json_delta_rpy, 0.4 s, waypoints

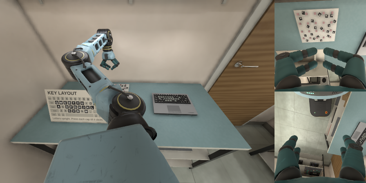R 284 -6 1236, 0 0 -100, 0 100 0, 112, tips 19 -66 131, 19 66 131, -19 66 131, -19 -66 131. L 13 723 1031, -1 -12 -99, 96 -29 2, 12, tips 19 14 109, 19 -14 109, -19 -14 109, -19 14 109. Base. Head 77 42. Camera 69 85 1375, 16 72 -68, 98 -22 0

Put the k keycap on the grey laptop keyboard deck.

{"right": {"position": {"x": 0.3, "y": -0.7, "z": 0.0}, "rotation": {"roll": 0.0, "pitch": 0.1, "yaw": 0.0}}, "left": {"position": {"x": -9.4, "y": 21.9, "z": -6.4}, "rotation": {"roll": 1.2, "pitch": 0.7, "yaw": 2.2}, "grip": 0.10, "thumb": {"thumb_x": 0.0, "thumb_y": -0.5, "thumb_z": 0.4}, "index": {"index_x": 0.0, "index_y": -0.8, "index_z": 0.1}, "middle": {"middle_x": 0.0, "middle_y": -0.8, "middle_z": 0.1}, "ring": {"ring_x": 0.0, "ring_y": 0.8, "ring_z": 0.1}}, "base": {"forward": 0.0, "left": 0.1, "turn_left": 0.0}, "head": {"pan": -0.1, "tilt": 0.0}}
